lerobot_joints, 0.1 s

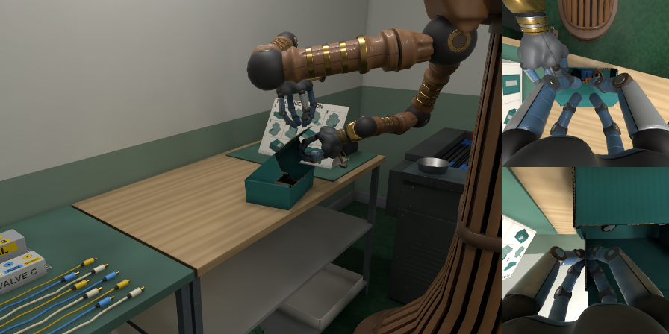R joints 73 43 -132 132 -29 -80 32, 585 -115 141, 88 0 -47, 35 69 64, 1, tips 0 -11 178, 12 0 177, 1 10 177, -10 -1 177. L joints 27 81 -85 108 95 -98 37, 549 3 299, -22 -2 -98, -70 70 14, 30, tips 0 25 179, 24 0 179, 0 -24 179, -25 0 179. Torso joints 462. Base. Camera 34 1404 642, 43 -84 -33, -89 -46 -1
{"right_j1.pos": 72.6, "right_j2.pos": 43.3, "right_j3.pos": -132.5, "right_j4.pos": 131.6, "right_j5.pos": -28.9, "right_j6.pos": -79.6, "right_j7.pos": 31.7, "right_grip.pos": 1, "right_thumb_x.pos": 0.0, "right_thumb_y.pos": -10.8, "right_thumb_z.pos": 177.5, "right_index_x.pos": 11.6, "right_index_y.pos": 0.0, "right_index_z.pos": 176.8, "right_middle_x.pos": 1.1, "right_middle_y.pos": 10.2, "right_middle_z.pos": 177.5, "right_ring_x.pos": -10.1, "right_ring_y.pos": -0.8, "right_ring_z.pos": 176.8, "left_j1.pos": 27.2, "left_j2.pos": 80.8, "left_j3.pos": -85.4, "left_j4.pos": 107.9, "left_j5.pos": 95.1, "left_j6.pos": -97.8, "left_j7.pos": 37.4, "left_grip.pos": 15, "left_thumb_x.pos": 0.0, "left_thumb_y.pos": 25.0, "left_thumb_z.pos": 178.9, "left_index_x.pos": 24.2, "left_index_y.pos": -0.3, "left_index_z.pos": 179.1, "left_middle_x.pos": 0.3, "left_middle_y.pos": -24.4, "left_middle_z.pos": 178.6, "left_ring_x.pos": -25.1, "left_ring_y.pos": 0.2, "left_ring_z.pos": 178.6, "t1.pos": 461.5, "forward.pos": 0.0, "left.pos": 0.0, "turn_left.pos": 0.0}

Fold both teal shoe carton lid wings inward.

{"right_j1.pos": 72.6, "right_j2.pos": 43.3, "right_j3.pos": -132.0, "right_j4.pos": 131.5, "right_j5.pos": -27.6, "right_j6.pos": -79.6, "right_j7.pos": 31.4, "right_grip.pos": 0, "right_thumb_x.pos": 3.0, "right_thumb_y.pos": 15.2, "right_thumb_z.pos": 157.7, "right_index_x.pos": -15.4, "right_index_y.pos": -9.0, "right_index_z.pos": 156.8, "right_middle_x.pos": -14.9, "right_middle_y.pos": -22.8, "right_middle_z.pos": 151.5, "right_ring_x.pos": 17.9, "right_ring_y.pos": 4.1, "right_ring_z.pos": 156.7, "left_j1.pos": 19.7, "left_j2.pos": 80.3, "left_j3.pos": -85.2, "left_j4.pos": 98.4, "left_j5.pos": 97.8, "left_j6.pos": -98.6, "left_j7.pos": 36.2, "left_grip.pos": 16, "left_thumb_x.pos": 0.0, "left_thumb_y.pos": 25.8, "left_thumb_z.pos": 178.6, "left_index_x.pos": 24.0, "left_index_y.pos": -0.4, "left_index_z.pos": 179.0, "left_middle_x.pos": 0.3, "left_middle_y.pos": -24.5, "left_middle_z.pos": 178.6, "left_ring_x.pos": -25.4, "left_ring_y.pos": 0.3, "left_ring_z.pos": 178.5, "t1.pos": 461.9, "forward.pos": 0.0, "left.pos": 0.0, "turn_left.pos": 0.0}
